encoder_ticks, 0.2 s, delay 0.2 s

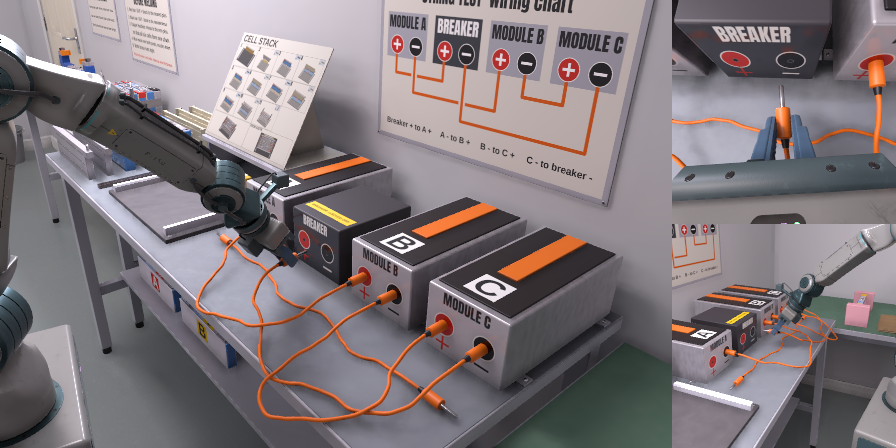R joints 24 10 23 123 28 17 -44, 566 20 932, 55 18 -82, 31 -95 0, 17. Torso joints 402. Camera 210 -850 1451, 42 80 -43, 88 -47 0
2318,2163,2308,3442,2361,2239,1542,17,402

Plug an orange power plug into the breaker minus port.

2183,2196,2193,3426,2239,2185,1747,0,402
